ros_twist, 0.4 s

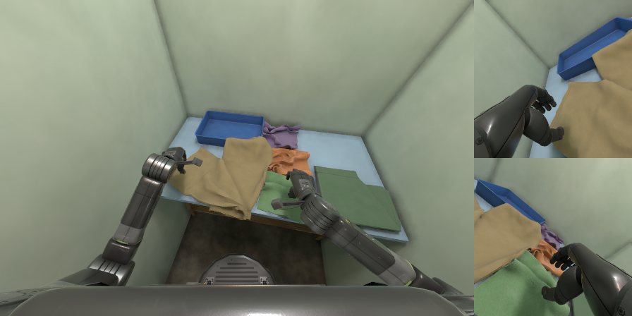R 379 -208 122, 34 -3 -94, 93 -9 34, 49, tips 15 15 124, 21 79 126, 4 79 126, -12 79 122, -28 82 109. L 473 225 136, 20 3 -98, -97 -17 -20, 44, tips 15 -17 124, 21 -76 125, 4 -76 126, -13 -77 122, -28 -79 109. Base. Head 0 50. Camera 68 -1 666, 64 0 -77, 0 -100 0

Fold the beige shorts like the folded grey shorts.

right_twist: {linear: {x: -0.001, y: 0.000, z: 0.000}, angular: {x: 0.00, y: 0.00, z: 0.00}}
right_gripper: {position: 0.049}
right_thumb: {thumb_x: 0.000, thumb_y: 0.000, thumb_z: 0.000}
right_index: {index_x: 0.000, index_y: 0.000, index_z: 0.000}
right_middle: {middle_x: 0.000, middle_y: 0.000, middle_z: 0.000}
right_ring: {ring_x: 0.000, ring_y: 0.000, ring_z: 0.000}
right_little: {little_x: 0.000, little_y: 0.000, little_z: 0.000}
left_twist: {linear: {x: -0.062, y: 0.049, z: -0.079}, angular: {x: 0.00, y: 0.07, z: 0.05}}
left_gripper: {position: 0.044}
left_thumb: {thumb_x: 0.000, thumb_y: 0.000, thumb_z: 0.000}
left_index: {index_x: 0.000, index_y: 0.000, index_z: 0.000}
left_middle: {middle_x: 0.000, middle_y: 0.000, middle_z: 0.000}
left_ring: {ring_x: 0.000, ring_y: 0.000, ring_z: 0.000}
left_little: {little_x: 0.000, little_y: 0.000, little_z: 0.000}
cmd_vel: {linear: {x: 0.000, y: 0.000}, angular: {z: 0.000}}
head: {pan: 0.00, tilt: 0.00}
